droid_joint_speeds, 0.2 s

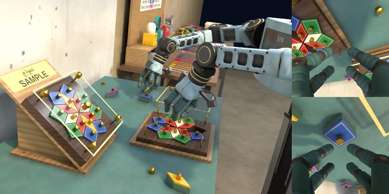R joints 49 74 -62 105 -106 56 95, 516 -330 72, 38 18 -91, -43 90 0, 21, tips 18 -18 131, 19 19 131, -19 18 132, -19 -19 131. L joints 104 61 -108 121 -92 57 102, 466 148 166, 27 -32 -91, 75 66 0, 22, tips 18 19 132, 19 -19 131, -19 -18 131, -19 18 131. Torso joints 714. Base. Camera 659 967 522, -11 -93 -36, -99 8 10

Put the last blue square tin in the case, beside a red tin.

[0.00, 0.00, 0.00, 0.00, 0.00, 0.00, 0.00, 0.82, 0.000, 0.000, 0.000, 0.000, 0.000, 0.000, 0.000, 0.000, 0.000, 0.000, 0.000, 0.000, 0.03, 0.11, 0.01, -0.07, -0.23, 0.10, 0.61, 0.81, 0.000, 0.000, 0.000, 0.000, 0.000, 0.000, 0.000, 0.000, 0.000, 0.000, 0.000, 0.000, 0.000, 0.000, 0.000, 0.00]
